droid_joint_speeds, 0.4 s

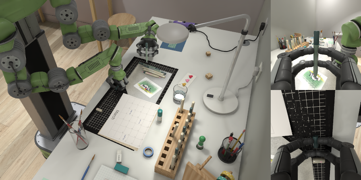R joints -45 -9 75 46 57 -144 -73, 390 115 1, 0 0 -100, -100 8 0, 6, tips 18 -11 129, 18 11 130, -18 6 131, -18 -5 131. L joints 38 -4 87 6 150 -148 59, 513 241 187, 26 -96 0, -96 -26 0, 6, tips 19 11 129, 18 -11 128, -18 -11 128, -18 11 129. Torso joints 536. Base. Camera 887 -674 973, -30 61 -73, 91 41 -4

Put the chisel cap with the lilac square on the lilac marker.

[0.10, 0.13, 0.15, -0.28, 0.24, -0.01, 0.29, 1.00, 0.000, 0.000, 0.000, 0.000, 0.000, 0.000, 0.000, 0.000, 0.000, 0.000, 0.000, 0.000, 0.00, 0.00, 0.00, 0.00, 0.00, 0.00, 0.00, 1.00, 0.000, 0.000, 0.000, 0.000, 0.000, 0.000, 0.000, 0.000, 0.000, 0.000, 0.000, 0.000, 0.000, 0.000, 0.000, 0.000]
